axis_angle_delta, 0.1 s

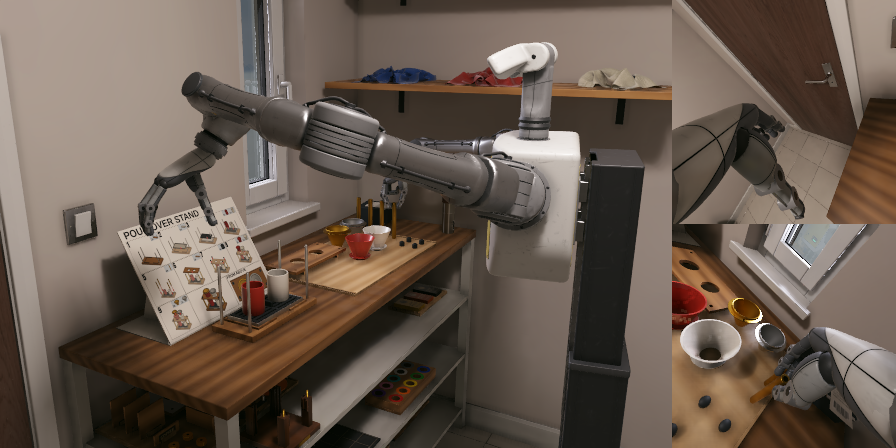R 550 -758 995, 0 0 -100, 100 5 0, 14, tips 16 36 134, 26 66 136, 7 66 135, -11 44 71. L 677 407 1230, 0 0 -100, -71 -71 0, 104, tips 9 10 133, 25 -112 135, 7 -113 135, -11 -113 131. Base. Camera -7 1433 1564, 32 -91 -27, -94 -33 -1

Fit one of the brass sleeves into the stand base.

right position: 0.0 0.0 0.0; gripper: 0.6; thumb: 0.1 0.4 0.0; index: 0.0 -0.5 0.0; middle: 0.0 -0.5 0.0; ring: 0.0 0.0 0.0
left position: 0.0 0.0 0.0
base: 0.0 0.0 0.0
